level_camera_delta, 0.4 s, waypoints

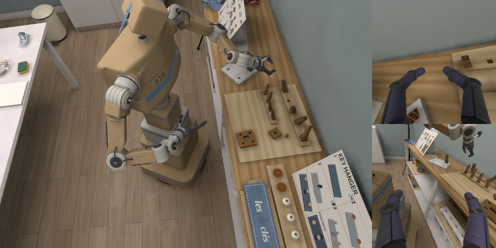R -81 1256 768, 48 33 81, 88 -19 -44, 126, tips 0 -74 146, 0 74 147. L 390 1232 1089, 78 57 27, 14 26 -96, 37, tips 0 27 146, 0 -27 146. Base. Camera 1381, -8 86 51, 100 9 0

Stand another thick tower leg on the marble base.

R500501496500500500500 L500500496500500500501i500500500 B544424498
